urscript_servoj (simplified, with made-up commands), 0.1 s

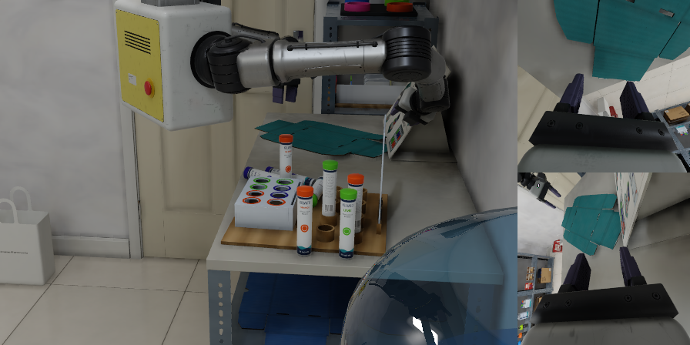R joints 103 49 -128 93 -4 31 119, 590 -204 1018, 25 83 -50, 71 -51 -49, 49. L joints 86 50 -99 82 95 -82 -40, 567 355 947, -12 -4 -99, -94 -32 12, 60. Torso joints 356. Base. Camera -741 -1607 1528, 49 80 -34, 85 -52 0
right: servoj([1.7983, 0.8605, -2.2339, 1.6145, -0.0693, 0.5324, 2.0831])
right: rq_move(123)
left: servoj([1.4939, 0.8795, -1.7236, 1.4294, 1.6501, -1.4324, -0.7031])
left: rq_move(93)
set_torso([0.356])
set_base([0.000, 0.000, 0.0000])

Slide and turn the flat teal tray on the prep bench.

right: servoj([1.8136, 0.8800, -2.2455, 1.6981, -0.0740, 0.5640, 2.0899])
right: rq_move(147)
left: servoj([1.4979, 0.8578, -1.7342, 1.3784, 1.6603, -1.4320, -0.7507])
set_base([0.000, 0.000, -0.0004])
